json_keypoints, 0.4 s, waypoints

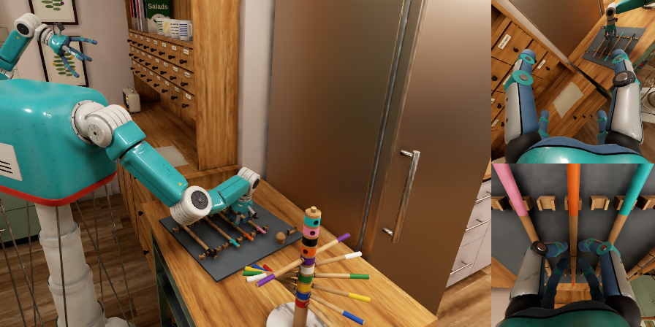R 387 -500 882, 12 24 -96, -30 94 19, 27, tips 0 -20 123, 20 0 123, 0 20 123, -20 0 123. L 360 146 1455, 43 -72 -55, -80 -59 14, 126, tips 0 73 123, 73 0 123, 0 -73 123, -73 0 123. Base. Camera -629 -966 1628, 84 36 -41, 40 -91 2
{"right": {"points": [372.1, -529.1, 997.8, 393.8, -522.5, 877.7, 379.9, -478.5, 886.8], "thumb": [0.0, -20.1, 123.2], "index": [20.1, 0.0, 123.4], "middle": [0.0, 20.4, 123.1], "ring": [-19.9, 0.0, 123.1]}, "left": {"points": [307.9, 231.7, 1520.5, 301.7, 102.7, 1465.3, 418.0, 188.7, 1444.6], "thumb": [0.0, 72.7, 123.1], "index": [72.8, 0.0, 123.1], "middle": [0.0, -72.8, 123.1], "ring": [-72.8, 0.0, 123.1]}, "base": [0.0, 0.0, 0.000]}

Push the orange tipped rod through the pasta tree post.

{"right": {"points": [371.9, -528.3, 970.4, 393.5, -523.0, 850.1, 379.2, -478.8, 858.8], "thumb": [0.0, -20.2, 123.5], "index": [20.7, 0.0, 123.6], "middle": [0.0, 19.8, 123.5], "ring": [-20.2, 0.0, 123.2]}, "left": {"points": [307.9, 231.7, 1520.5, 301.7, 102.7, 1465.2, 418.0, 188.7, 1444.6]}, "base": [0.3, 0.0, 0.000]}
